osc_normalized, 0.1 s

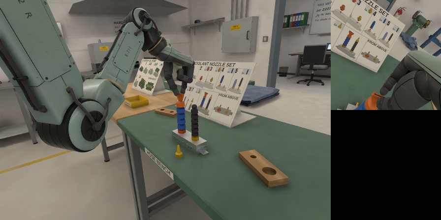R 552 136 1047, 6 -1 -100, 93 -36 6, 1, tips 19 40 149, 22 66 150, 8 54 76, -13 51 67. Camera 92 -330 1200, 60 73 -33, 75 -65 -8

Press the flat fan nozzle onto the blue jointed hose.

[-0.061, -0.047, 0.054, 0.001, -0.003, -0.076, 0.84, 0.006, -0.025, 0.000, 0.000, 0.045, 0.000, 0.000, -0.007, 0.023, 0.000, -0.007, 0.022]
